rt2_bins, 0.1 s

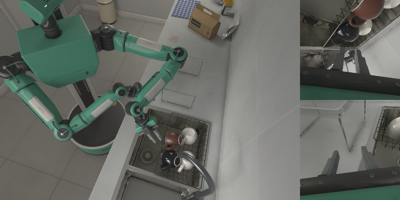R 381 375 915, 27 84 -47, 95 -31 0, 51. L 647 261 938, 65 28 -71, 17 85 49, 23. Camera 929 59 1840, -48 26 -84, 47 88 1

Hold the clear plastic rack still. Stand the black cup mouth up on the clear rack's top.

0 128 128 128 128 128 128 137 132 123 123 115 120 140 201
